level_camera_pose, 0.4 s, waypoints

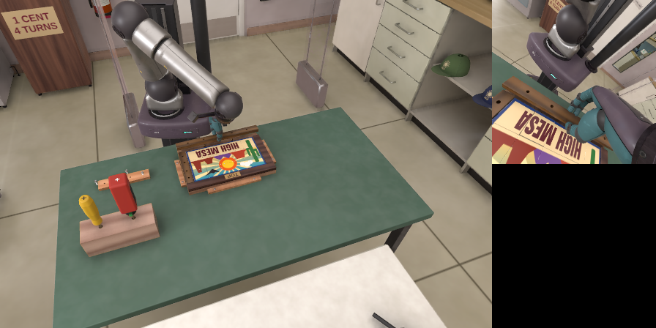R -99 766 866, -1 100 3, -31 -3 95, 19, tips 15 30 124, 24 64 125, 6 64 125, -10 43 55, -22 42 51. Base. Camera 1675, 0 73 69, 100 0 0
R475692467499600503469497595019t500500500i500500500m500500500r500500500l500500500 B500500500

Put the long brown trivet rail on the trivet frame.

R475692467499600503468497595004t501515495i499492498m499493497l500500501
